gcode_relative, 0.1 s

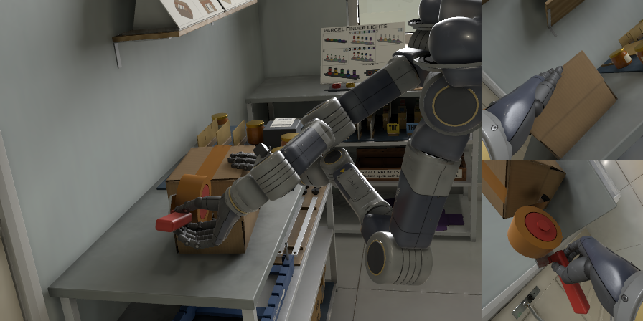R 585 187 200, 100 5 -1, 1 -35 -94, 9, tips 30 42 121, 18 71 127, 4 60 125, -12 54 120, -27 58 109. L 497 -137 122, 61 -21 -77, -72 28 -64, 30, tips 55 -104 75, 27 -144 96, 4 -153 102, -18 -145 97, -40 -123 85. Base. Camera 168 1149 668, 26 -91 -33, -96 -24 -11

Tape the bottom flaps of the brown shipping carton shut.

T1 G91 G1 X0.0 Y0.0 Z0.0 A0.0 B0.0 C0.0 S0.6
T1 M100 (thumb) -1.0 -0.7 0.4
T1 M100 (middle) 0.7 -1.2 0.1
T1 M100 (ring) 0.0 1.0 0.0
T2 G91 G1 X0.0 Y0.0 Z0.0 A0.0 B0.0 C0.0 S28.5
T2 M100 (index) -0.2 1.1 0.1
